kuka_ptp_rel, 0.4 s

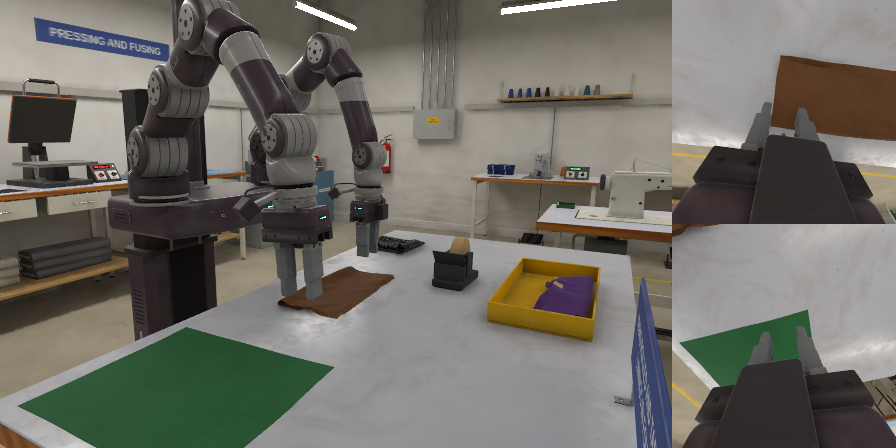R joints 15 44 -2 97 2 37 -106, 513 -302 970, 8 0 -100, 100 0 8, 36. L joints -10 27 20 112 1 22 10, 398 127 924, 0 0 -100, 0 -100 0, 36. Torso joints 739. Base. Camera 910 -843 1195, -52 83 -19, 85 53 0

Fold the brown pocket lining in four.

R: PTP_REL {A1 -0.02, A2 -0.11, A3 0.03, A4 0.14, A5 0.01, A6 -0.07, A7 0.01}
L: PTP_REL {A1 0.94, A2 5.13, A3 3.15, A4 -2.07, A5 3.83, A6 -6.35, A7 -2.15}
